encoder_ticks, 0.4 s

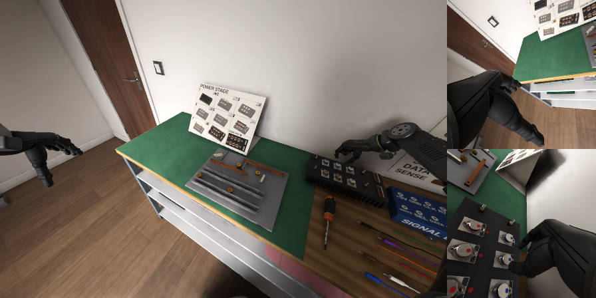R joints 69 73 -71 52 119 -63 -62, 524 -576 94, 4 -1 -100, 86 50 3, 15, tips 13 20 104, 13 59 105, 6 37 62, -9 34 55, -18 33 50. L joints 155 84 -129 127 86 -80 42, 425 330 284, 0 0 -100, -100 0 0, 81, tips 13 10 103, 18 -89 104, 3 -90 105, -11 -90 102, -24 -88 86. Torso joints 715. Base. Camera 137 -12 543, 75 -10 -65, -13 -99 0
2837,2882,1243,2637,3397,1330,1339,15,13,20,104,13,59,105,6,37,62,-9,34,55,-18,33,50,3813,3008,585,3491,3024,1137,2525,81,13,10,103,18,-89,104,3,-90,105,-11,-90,102,-24,-88,86,715,0,0,2048

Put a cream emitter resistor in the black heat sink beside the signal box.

2849,2883,1247,2637,3388,1318,1346,15,13,20,104,13,60,105,6,37,63,-9,34,55,-17,33,50,3813,3008,585,3491,3024,1137,2525,81,13,10,103,18,-89,104,3,-90,105,-11,-90,102,-24,-88,86,715,0,0,2048
